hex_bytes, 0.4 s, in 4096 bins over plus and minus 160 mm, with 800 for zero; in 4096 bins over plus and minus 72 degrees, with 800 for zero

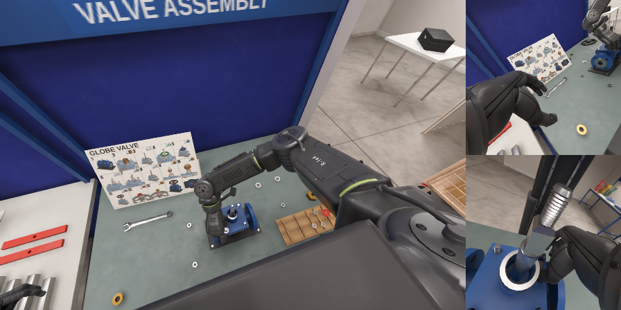R -25 673 157, 28 96 -2, -3 -1 -100, 15, tips 14 21 91, 14 59 92, 6 37 62, -8 34 55, -18 33 50. L -474 543 -48, 38 92 12, -3 14 -99, 47, tips 13 -10 104, 20 -69 105, 5 -69 105, -8 -34 55, -18 -33 50. Base. Head -18 53. Camera 803, 0 80 60, 100 0 0

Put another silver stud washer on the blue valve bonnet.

93CA487447F07DD884CD78007F280080080C8018008008008007FD80F8008008008008008008008008006CF800800800800800800800800800800800800800800800800800800800800
